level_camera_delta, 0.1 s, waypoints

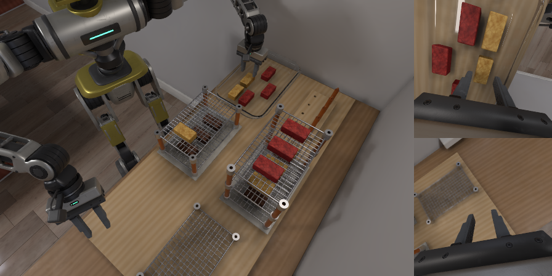R -281 641 141, 25 87 -44, -87 0 -49, 36. L 165 744 790, 0 100 0, -80 0 60, 45. Base. Camera 828, -1 85 53, 100 1 0

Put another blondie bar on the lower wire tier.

R500500500499499500500 L500504499500501500500 B500500500
